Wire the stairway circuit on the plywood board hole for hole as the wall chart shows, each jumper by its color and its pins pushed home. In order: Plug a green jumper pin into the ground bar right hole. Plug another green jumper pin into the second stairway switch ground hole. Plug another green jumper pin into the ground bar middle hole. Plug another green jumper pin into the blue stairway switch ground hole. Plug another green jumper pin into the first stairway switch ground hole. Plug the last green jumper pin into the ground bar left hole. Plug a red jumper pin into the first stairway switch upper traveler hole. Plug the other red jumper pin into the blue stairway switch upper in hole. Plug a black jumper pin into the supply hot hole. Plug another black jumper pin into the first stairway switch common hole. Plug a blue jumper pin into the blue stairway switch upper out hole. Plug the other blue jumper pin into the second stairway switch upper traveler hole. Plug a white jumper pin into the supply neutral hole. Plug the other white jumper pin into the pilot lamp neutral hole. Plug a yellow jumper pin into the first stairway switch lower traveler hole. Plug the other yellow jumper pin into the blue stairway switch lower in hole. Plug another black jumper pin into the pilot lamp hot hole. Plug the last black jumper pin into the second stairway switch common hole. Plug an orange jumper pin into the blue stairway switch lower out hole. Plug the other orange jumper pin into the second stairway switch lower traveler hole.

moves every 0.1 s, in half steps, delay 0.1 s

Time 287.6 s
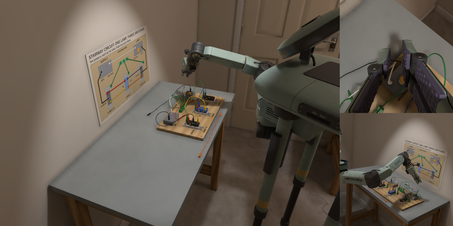C533 R518665606483579558596501528017e614642557

R426502439476530496500
R426500439476530496500
R426500439478532497500
R426500439479532499500
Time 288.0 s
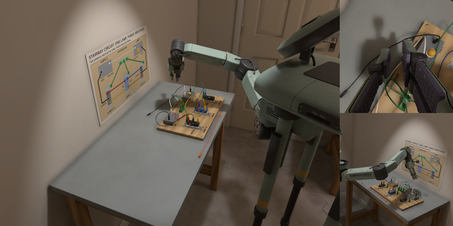C533 R502665593497589546600500505017e590637555

R426502439477530500500
R426502439476530501500
R429510439477532503500e407496463
R434520445480532503500e422500462
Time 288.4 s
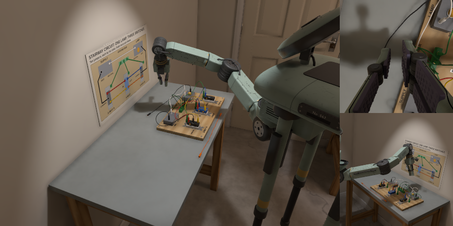C533 R487666581506595530598500482017e568636549

R439534449479530506500e431512470
R443550453479530509500
R449564458477532510500e464530487
R456570463479530509500e475528491
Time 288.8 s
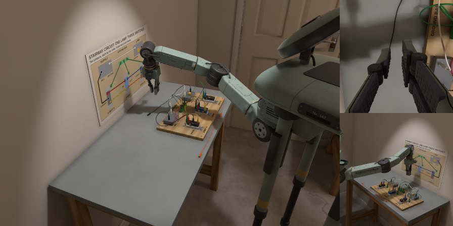C533 R475676571506599513592500460017e556640544

R461568467482528509500
R466560473485524510500
R474544480489518509500
R486526488494510505500
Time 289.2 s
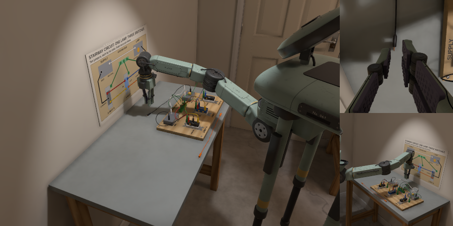C533 R468688565501600501583500444017e553647543

R492512493497504502500
hold
hold
hold
R504508505
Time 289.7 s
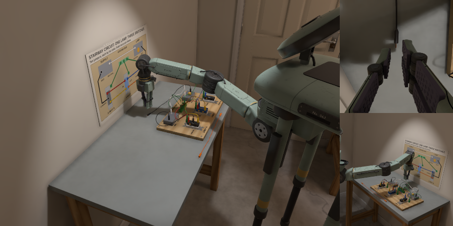C533 R467690564500600500582500443017e552648543

R507518509500502500500
R510534515
R512544519500502500500
R512550519500502500500
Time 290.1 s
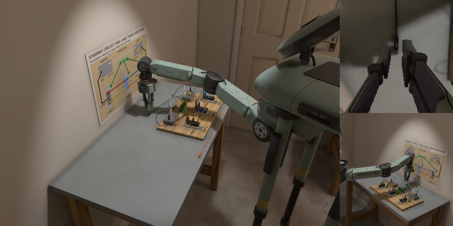C533 R468696567500600500581500442017e555651546

R511546514500502500500
R506536508
R502526503
R500516500
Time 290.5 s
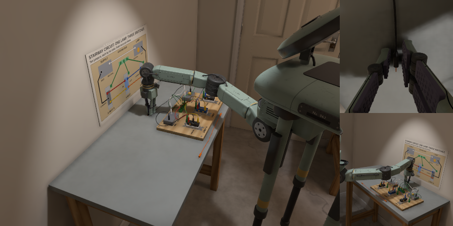C533 R470704569500600500581500441017e557655547

R500508500
hold
R500504500500500500492
R500504500500500500492
R500504500500500500492
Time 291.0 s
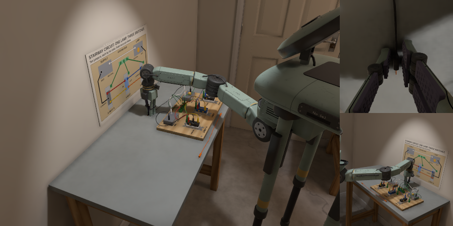C533 R470705569500600500581500441016e557655548

R498502501500502500494
hold
R498502501500500500500
hold
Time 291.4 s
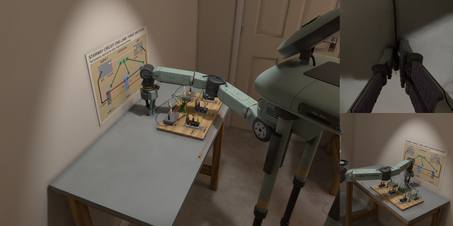C533 R470705569500600500580500441008e557656548

R500502500
hold
hold
R500500500
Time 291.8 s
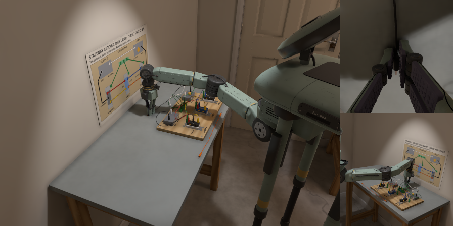C533 R470705569500600500581500441007e557656548

R500492500
R500480500
R500464500
R500454500
R500460500
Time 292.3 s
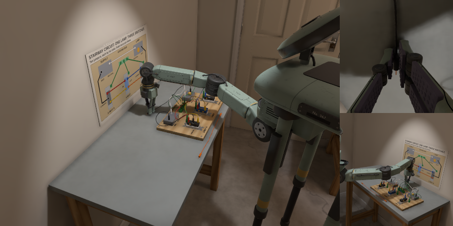C533 R470700569500600500581500441007e557652547

R500470500
hold
hold
R500500500
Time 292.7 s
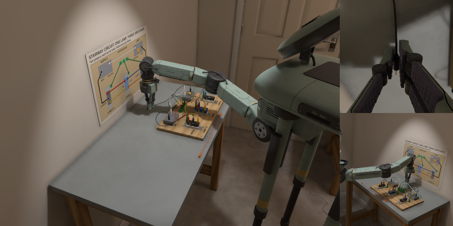C533 R470695569500600500581500441007e556650546

R500500500
R500498500
R504490505502496499500
R510480510505492496500
R519462518509486495500
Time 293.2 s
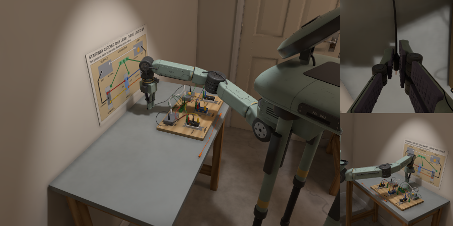C533 R470693569501600501582500442007e556649546

R528444526512480493500
R538430536517474492500
R543424542520472490500
R550430550521470491500
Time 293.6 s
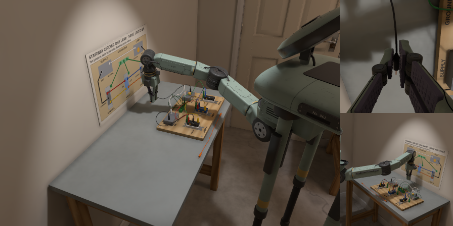C533 R477681575505599511590501456007e560640546

R554438552521470491500
R563446560522470493500
R565450563522468493500
R568454566522468495500
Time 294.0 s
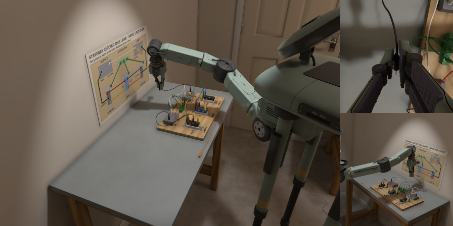C533 R489668587506596528597501477007e572633549

R565458563520470497500
R566458565523470497500
R565458563523470500500
R568456566524468501500
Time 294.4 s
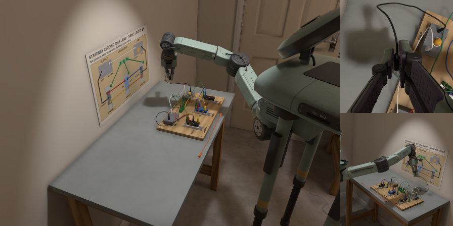C533 R503659600500590544600500500007e590628552

R568458564522468503500e592510514
R566464552521470504500e594528515
R568476538521470504500e604532509
R571492515522470505500e620532500
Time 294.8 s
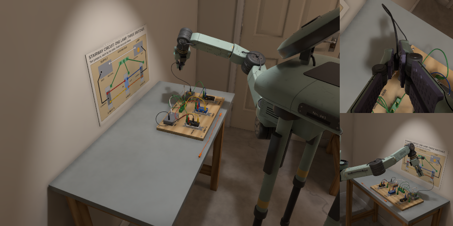C533 R515652611489583555598500520007e605630554

R574506490522470508500
R575522469520468510500
R574530455520468510500
R576540448519468511500
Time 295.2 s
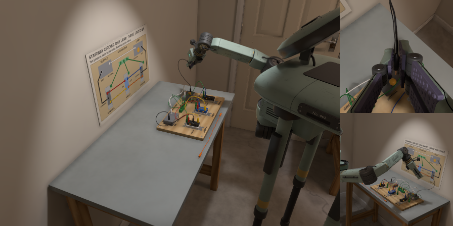C533 R532653609469570564590500544007e639641550

R571542451517470512500
R565554456516470513500
R557562463516470513500
R550572470513470513500
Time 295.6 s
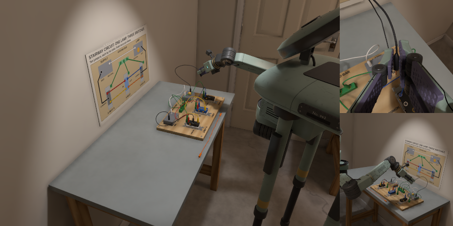C533 R547663599449557564578500563007e663662538

R545576477513472513500
R533572484510476513500
R521564488507482509500
R512552493
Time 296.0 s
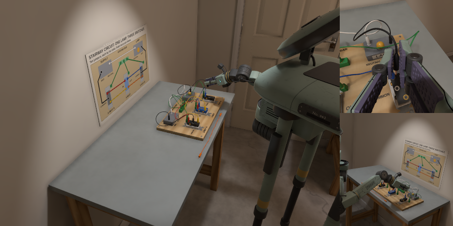C533 R556677594433546557565500576007e674685523

R506538498500496500500
R502526499
R500514500
R500506500
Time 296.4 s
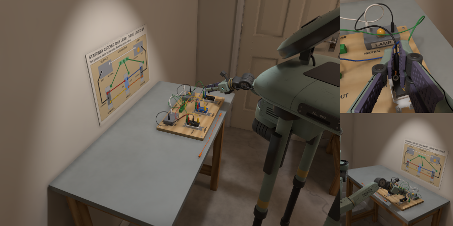C533 R557685594430545556562500578007e675689521

R500502500
hold
hold
R502504499
R502508499
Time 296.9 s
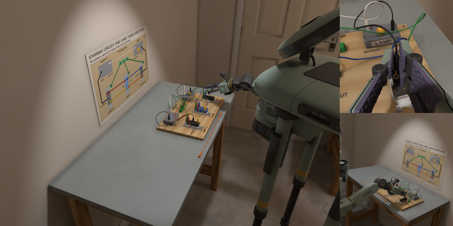C533 R557685594431545556563500578007e675689520

R500510500
R497512502501500502500
R497510502
R497510502
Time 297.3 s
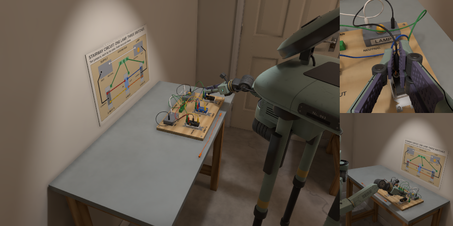C533 R556687594430545556562500578007e674691520

hold
R498506501
hold
hold
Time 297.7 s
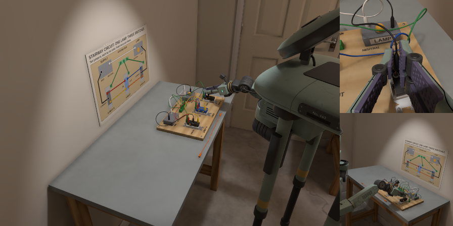C533 R556688594430544556563500578007e674692520

R502504499
R505504496
R506504495
R508504494
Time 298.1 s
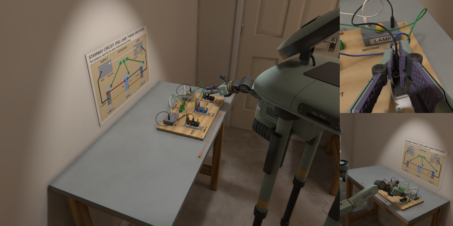C533 R557688594430544556562500578007e674692519

R509504493
R508504491
R508504491
R508506494
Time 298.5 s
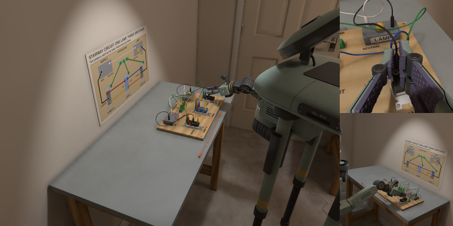C533 R558688593430543556563500578008e675693518

R506510495
R505514496
R503518498
R500524497
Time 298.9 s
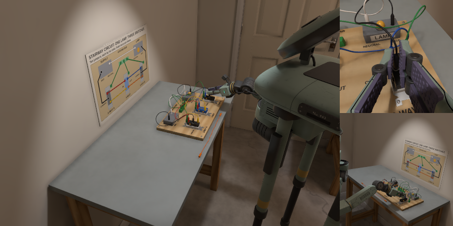C533 R559689592430543557563500578008e676694516

R500524500
R497522502
R498518501
hold
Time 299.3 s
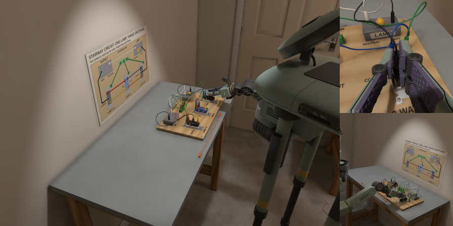C533 R559690592430543557563499578008e676695515

hold
R500510500
R500502500495500497506
R500500500
hold
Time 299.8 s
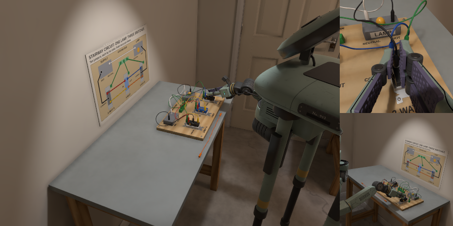C533 R559690592430544556563500578013e676694516

hold
hold
R505498496
R509494493
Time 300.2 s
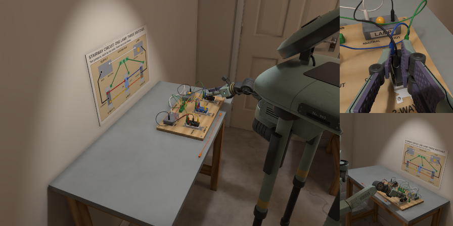C533 R559690592430545556562500578014e676693516

R519488485
R524484481500500500503
R522482485498500497503e518476484
R515480490494500492500e514454502
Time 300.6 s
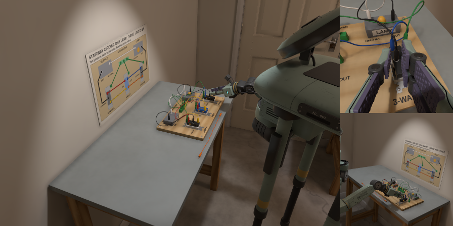C533 R564687588431546556563500578017e679691512

R511470491488500484500e506428523
R511456491481500476500e500402538
R510444490478496469500e486374550
R507438489474492464500
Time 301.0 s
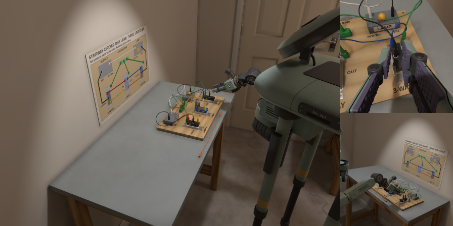C533 R566678587439562549562500578017e679672519

R503440485474484464500
R504450479480474468500
R505466471486462476500
R504476466490454480500
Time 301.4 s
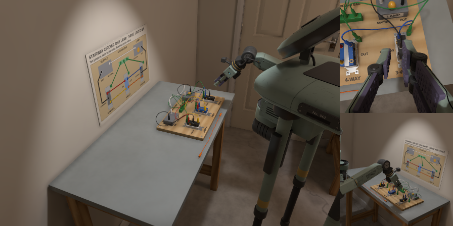C533 R567668582449581528547499588017e673653527

R504484463492450481500
R505490461494448479500
R505498461497448480500
R505504461497446480500
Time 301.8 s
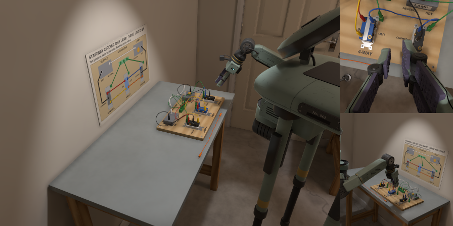C533 R568665574455589506511499599017e668651532

R506514465500448480500
R506522472501448482500
R505532481502448480500
R502536486505448481500e475490520
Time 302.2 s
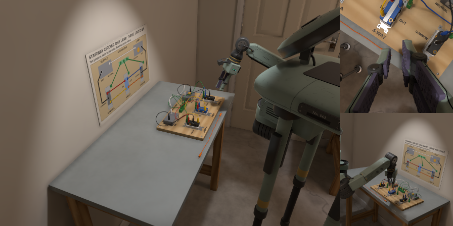C533 R569669568468594492473499596017e662651537

R501540489508448481500e480474510
R504542489509448483500e484462502
R505542491510450484500e486466501
R504542492513448484500e485484507
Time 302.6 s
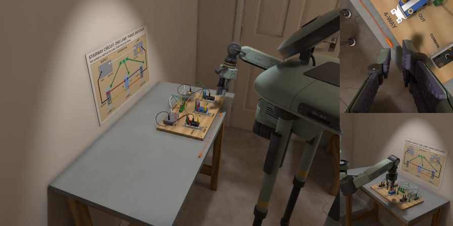C533 R570678565484598489440499580017e659645539

R503540490514448486500e486492508
R501540492513450487500e490476500
R502536493514454489500e492478499
R502530493513460490500
